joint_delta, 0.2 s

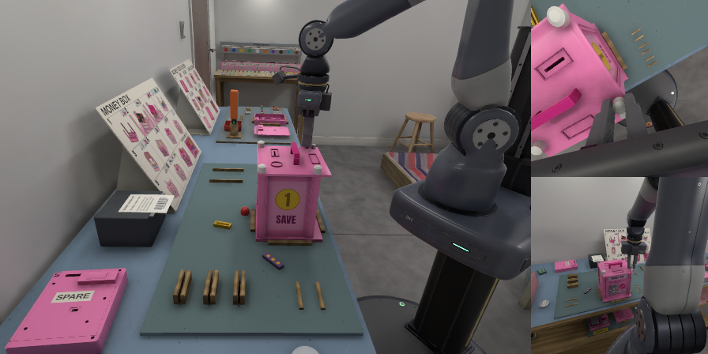R joints 44 18 103 0 59 1, 316 -251 194, 0 0 -100, -71 -70 0, 16. Torso joints 506. Base. Camera 797 305 443, -49 -75 -44, -84 53 4

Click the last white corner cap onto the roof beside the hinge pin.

R500506504500490500493 B500500500
